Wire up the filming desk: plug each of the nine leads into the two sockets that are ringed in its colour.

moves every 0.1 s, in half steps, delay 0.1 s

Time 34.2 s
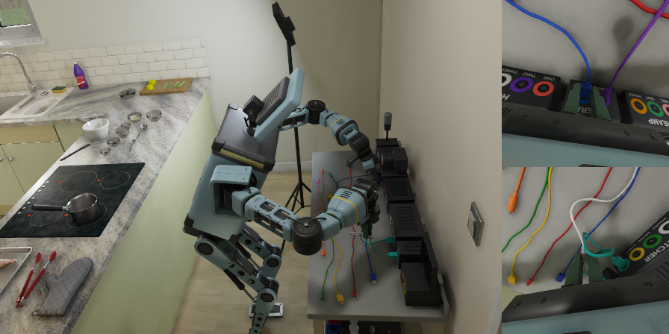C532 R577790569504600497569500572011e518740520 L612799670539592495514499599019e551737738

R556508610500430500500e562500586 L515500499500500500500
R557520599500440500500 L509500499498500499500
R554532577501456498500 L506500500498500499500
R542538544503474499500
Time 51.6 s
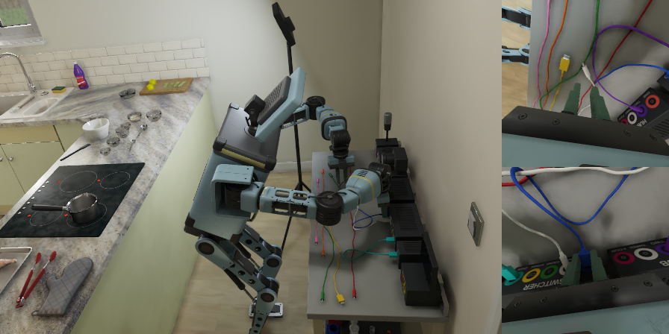C532 R603800606513599498513500599019e538744555 L568789655501599486600500505019e551732739

L501504498502544501500
R498496499 L501504498502562501500
R493480502 L498504499503572499500e507498485
R487464496500502500500 L498504499503574499500
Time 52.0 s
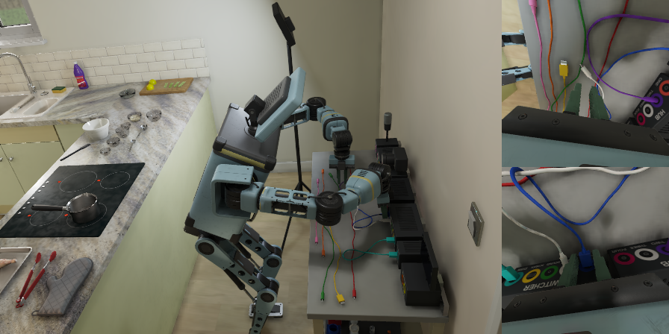C532 R603800606513599498513500599027e538744555 L568789655496599487596500473016e552733737

R471458467500514500500e487476451 L500502500503576499500
R455462434500528500491e475478424 L501502498503576499500
R445478406500542500500e462490407 L501502498501578498500
R443492388500552500500e449498401 L502502501501578498500
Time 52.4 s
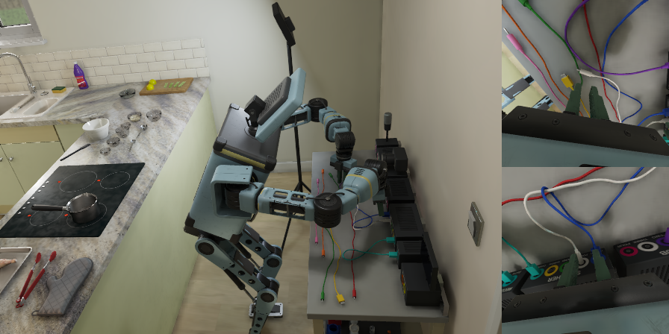C532 R597792599514599497523500597022e535740545 L568790655492599493567500426016e553733734

R441502381499562502500e441502404 L502504501501576498500
R439502380499568502500e437502411 L503504499501576498500
R439504380499572502500e434500419 L502504501501578498500
R441500381499574502500 L502502501499578497500
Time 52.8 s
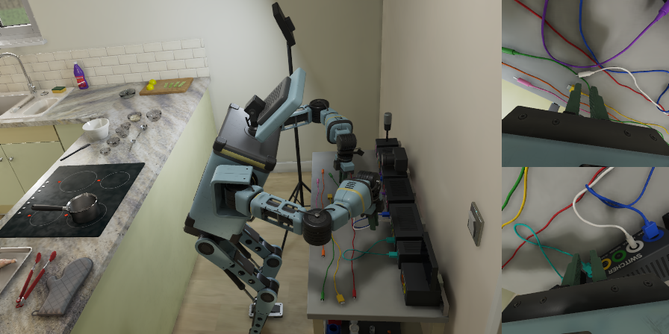C532 R584791574511599491563500578018e523740525 L568791655491600499515500401016e555733731

R441500381499574502500 L503502499499576497500
R440502383500574500500 L503502499499576497500e503496492
R440504383500570500500 L503504497499576497500
R440508385499564502500 L503504497497570497500
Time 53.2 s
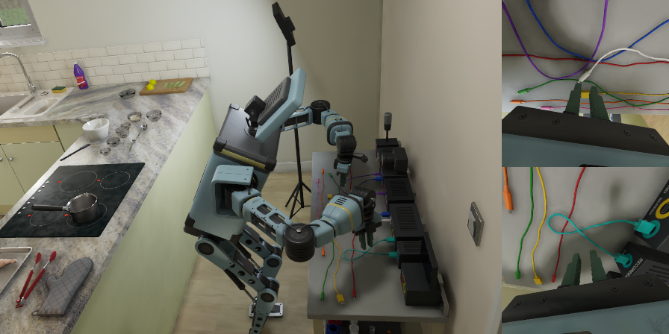C532 R571791548505599487595500532018e506740509 L569791655494600503458500409016e555733729

R442510385499556502500 L504508495498554499500
R445510393499546502500e423492466 L506510494498534499500
R457510414500532500500e437488475 L504510493500516500500
R469508441500518500500
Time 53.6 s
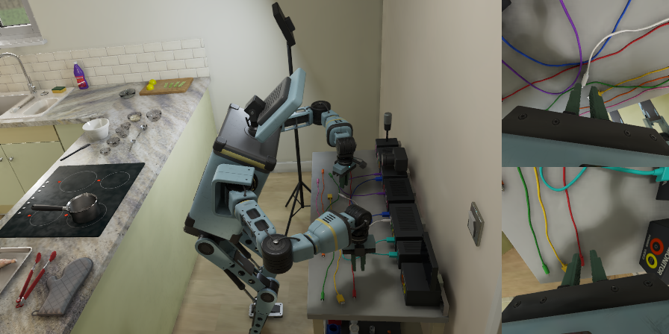C532 R557793524498599487599500490018e488739500 L570793653496600504425500434016e556734727

R483504469 L502502501500500500500
R496498488498502499500 L502498501
R501500498 L500500500500500500500
hold
